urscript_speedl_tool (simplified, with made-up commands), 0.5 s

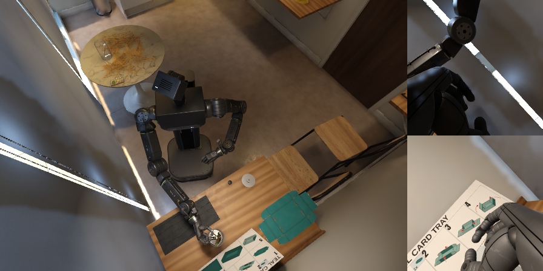R 41 1173 -26, 94 0 -34, -34 0 -94, 5, tips 14 25 91, 16 48 92, 5 37 56, -8 34 50, -18 34 45. L -3 1365 445, -50 82 -27, 72 57 40, 15, tips 14 -20 91, 14 -59 91, 5 -37 62, -9 -34 56, -18 -32 50. Base. Camera 2205, 0 91 42, 100 0 0

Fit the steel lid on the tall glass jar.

right: speedl(in_tool([0.001, 0.000, 0.000, 0.00, 0.00, 0.00]), a=5)
right: rq_move(207)
right: set_thumb([-0.001, -0.004, -0.002])
right: set_index([-0.003, 0.013, 0.000])
right: set_middle([0.000, 0.000, 0.010])
right: set_ring([0.000, 0.000, 0.009])
right: set_little([-0.001, 0.000, 0.008])
left: speedl(in_tool([0.000, 0.000, 0.000, 0.00, 0.00, 0.00]), a=5)
left: rq_move(208)
left: set_thumb([0.000, 0.000, 0.000])
left: set_index([0.000, 0.000, 0.000])
left: set_middle([0.000, 0.000, 0.000])
left: set_ring([0.000, 0.000, 0.000])
left: set_little([0.000, 0.000, 0.000])
set_base([0.000, 0.000, 0.000])
